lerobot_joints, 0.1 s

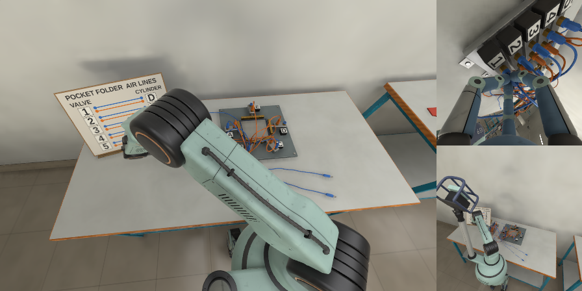R joints -52 57 85 -49 66 144, 425 308 881, 36 -60 -72, 39 -60 70, 3, tips 0 -7 143, 10 4 145, -10 4 145. Torso joints 315. Base. Head -5 60. Camera 35 205 1551, 50 -4 -87, -9 -100 0
{"j1.pos": -52.4, "j2.pos": 56.6, "j3.pos": 85.2, "j4.pos": -49.0, "j5.pos": 66.3, "j6.pos": 143.6, "grip.pos": 2, "thumb_x.pos": 0.0, "thumb_y.pos": -6.7, "thumb_z.pos": 142.8, "index_x.pos": 10.4, "index_y.pos": 3.9, "index_z.pos": 145.1, "middle_x.pos": -10.2, "middle_y.pos": 3.7, "middle_z.pos": 144.8, "t1.pos": 315.2, "forward.pos": 0.0, "left.pos": 0.0, "turn_left.pos": 0.0, "pan.pos": -5.0, "tilt.pos": 59.9}

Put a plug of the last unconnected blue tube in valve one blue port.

{"j1.pos": -46.7, "j2.pos": 47.0, "j3.pos": 94.1, "j4.pos": -40.1, "j5.pos": 49.9, "j6.pos": 129.6, "grip.pos": 14, "thumb_x.pos": 0.0, "thumb_y.pos": -17.0, "thumb_z.pos": 146.5, "index_x.pos": 16.4, "index_y.pos": 9.7, "index_z.pos": 147.1, "middle_x.pos": -16.3, "middle_y.pos": 9.6, "middle_z.pos": 146.8, "t1.pos": 315.3, "forward.pos": 0.0, "left.pos": 0.2, "turn_left.pos": 0.0, "pan.pos": -5.0, "tilt.pos": 59.9}
